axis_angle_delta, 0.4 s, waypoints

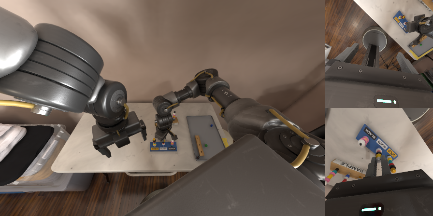R 414 -203 129, 0 0 -100, -45 89 0, 14. L 317 -10 430, 0 0 -100, 0 -100 0, 110. Base. Camera 121 -38 779, 60 -32 -73, -47 -88 0

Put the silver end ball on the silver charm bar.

right position: 0.0 0.0 0.0; rotation: 0.01 0.00 -1.00 18.8; gripper: 0.0
left position: 0.0 0.0 0.0
base: 0.0 0.0 0.0
